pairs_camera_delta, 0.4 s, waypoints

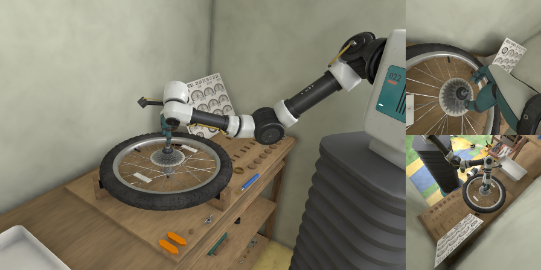R -132 3 1063, -4 89 46, -25 -45 86, 52, tips 15 13 124, 23 80 125, 6 80 125, -10 40 66, -21 39 59. Base. Camera 1477, 4 -89 -45

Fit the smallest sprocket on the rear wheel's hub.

position x=-1 y=+0 z=+1 grip=-1 thumb thumb_x=+0 thumb_y=+0 thumb_z=+0 index index_x=+0 index_y=+0 index_z=+0 middle middle_x=+0 middle_y=+0 middle_z=+0 ring ring_x=+0 ring_y=+0 ring_z=+0 little little_x=+0 little_y=+0 little_z=+0 | base forward=-6 left=+19 turn_left=-5.2
